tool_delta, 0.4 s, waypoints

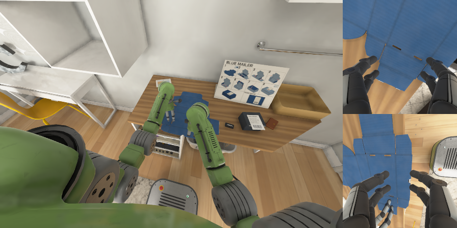R 113 628 348, 6 96 26, -24 27 -93, 44, tips 18 -30 146, 18 30 147, -18 30 147, -18 -30 147. L -35 678 510, 3 100 9, 17 9 -98, 107, tips 18 66 147, 18 -58 147, -18 -57 147, -18 57 146. Base. Camera 734, -3 81 59, 100 3 0

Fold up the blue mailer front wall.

R500500500500500500501i500500500m500500500r500500500 L536500504511515442474t500484500i500512500m500512500r500487500 B500500500
